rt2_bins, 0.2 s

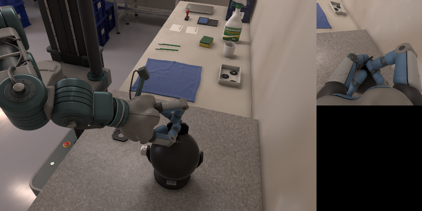R 292 588 175, -52 67 -54, 85 49 -21, 0, tips 0 -14 160, 21 0 124, 0 1 148, -21 0 124. Camera 687 641 594, -72 -19 -66, -28 96 3

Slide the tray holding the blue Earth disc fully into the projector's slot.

0 128 128 125 128 128 128 255 128 128 128 128 128 128 128 128 128 128 128 128
